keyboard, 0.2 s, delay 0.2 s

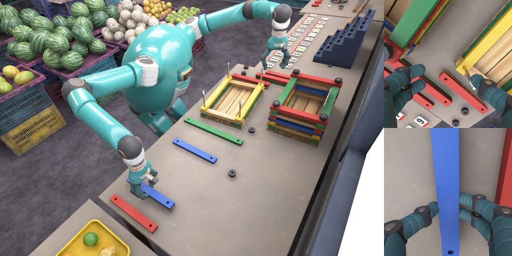R -244 753 471, -1 100 0, -57 -1 -82, 22, tips 0 -19 144, 12 20 146, -12 20 146. L 327 606 1009, 0 100 0, -100 0 -9, 61, tips 0 40 145, 12 -39 146, -12 -39 146. Base. Camera 1585, -7 69 72, 99 10 0

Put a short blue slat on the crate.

R> d20 r25 w24 x15 index 0 1 0 L> d30 f25 w25 q10
